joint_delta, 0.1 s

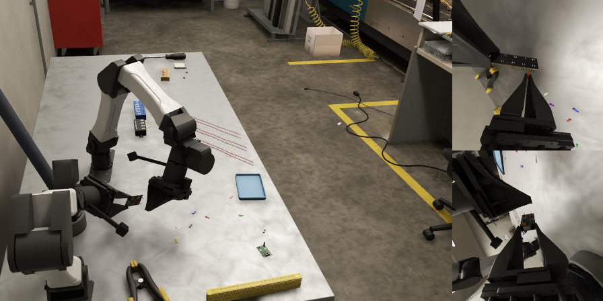R joints 95 -34 158 1 125 -61, 167 -38 108, 51 72 -47, -37 -31 -87, 29. L joints 48 23 93 59 61 12, 223 -15 72, -32 -37 -87, 52 70 -49, 4. Camera 275 -1005 865, 13 84 -53, 99 -12 5

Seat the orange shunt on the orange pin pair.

R500500500500500500490 L499493506500500500497
